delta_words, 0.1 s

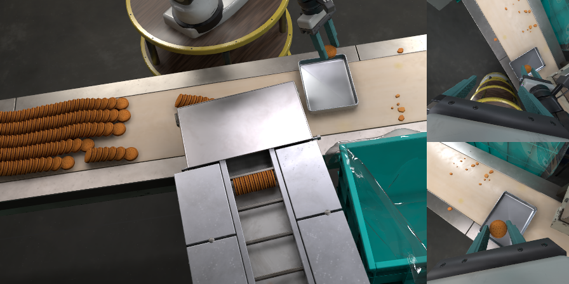R 158 1374 1200, 28 93 -24, -65 0 -76, 45. L 223 1170 1341, 0 100 0, -64 0 -77, 110. Camera 2358, -11 83 55, 99 13 0

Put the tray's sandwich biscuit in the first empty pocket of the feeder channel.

R left 1 up 1 near 1 close 3 L right 0 tipaway 0
